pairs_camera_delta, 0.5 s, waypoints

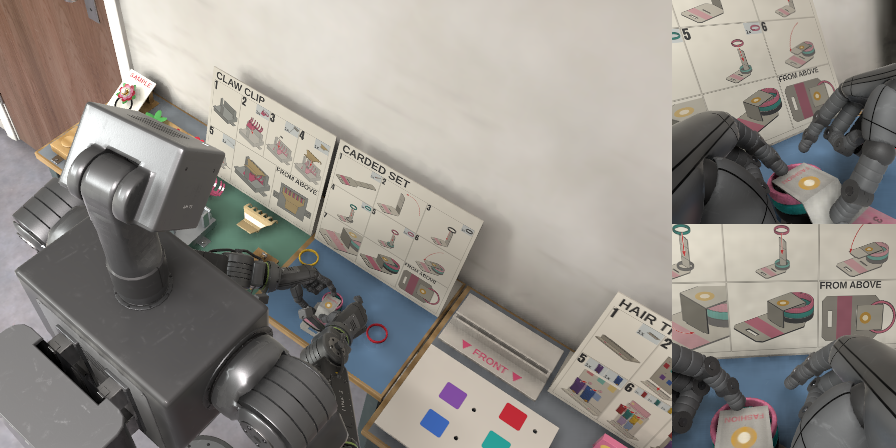R 9 177 1442, -28 -8 96, 88 -43 22, 50, tips 12 -4 104, 13 81 105, 5 37 62, -8 34 56, -18 33 50. L -30 165 1448, 53 72 45, -77 63 -9, 28, tips 13 -12 105, 12 -69 105, 5 -37 63, -8 -34 55, -17 -33 50. Base. Camera 1275, 7 -60 -79

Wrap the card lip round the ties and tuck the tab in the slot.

R: position x=+1 y=-1 z=-1 rotation rx=+0.1 ry=+0.1 rz=+0.0 grip=-5 thumb thumb_x=-1 thumb_y=+6 thumb_z=+1 index index_x=+0 index_y=+0 index_z=+0 middle middle_x=+0 middle_y=+0 middle_z=+0 ring ring_x=+0 ring_y=+0 ring_z=+0 little little_x=+0 little_y=+1 little_z=-1 | L: position x=-1 y=+2 z=+2 rotation rx=+0.2 ry=-0.1 rz=+0.1 grip=-5 thumb thumb_x=+0 thumb_y=-3 thumb_z=+0 index index_x=+1 index_y=+3 index_z=+0 middle middle_x=+0 middle_y=+0 middle_z=-4 ring ring_x=+0 ring_y=+0 ring_z=-2 little little_x=+0 little_y=+0 little_z=-2 | base forward=+0 left=+0 turn_left=+0.0
